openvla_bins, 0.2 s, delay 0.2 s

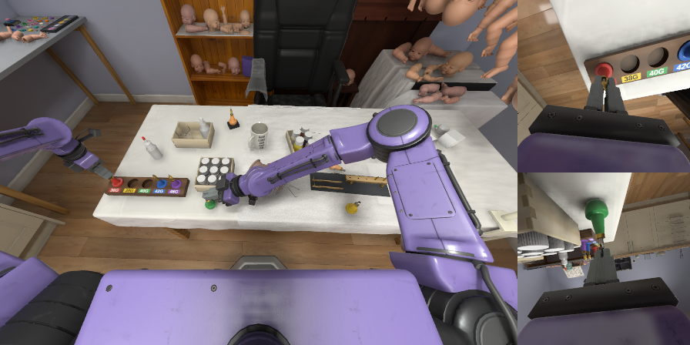R -178 80 604, -86 26 43, -1 85 -53, 3. L -578 5 652, 0 53 85, 90 38 -24, 10. Base. Head 0 58. Camera 652, 0 -53 -85

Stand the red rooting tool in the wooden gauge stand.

138 127 127 128 128 128 39 129 128 129 128 173 201 0 128 128 128 128 128
